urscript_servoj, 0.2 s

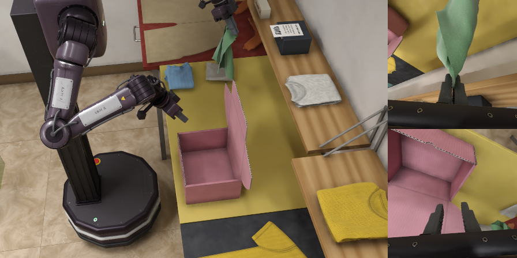R joints -29 42 25 137 -75 -40 69, 378 -287 270, 51 12 -85, -43 89 -13, 31. L joints 86 33 -83 84 -61 -7 98, 635 44 377, 39 -39 -83, 65 75 -4, 2. Torso joints 908. Base. Camera 286 -1337 1397, 8 66 -75, 99 -14 -1
servoj([-0.5019, 0.7243, 0.4280, 2.3929, -1.3076, -0.7017, 1.2066]) # right
rq_move(184) # right
servoj([1.5058, 0.5697, -1.4527, 1.4700, -1.0606, -0.1188, 1.7136]) # left
rq_move(251) # left
set_torso([0.908])
set_base([0.000, 0.000, 0.0000])

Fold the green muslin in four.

rq_move(255) # left
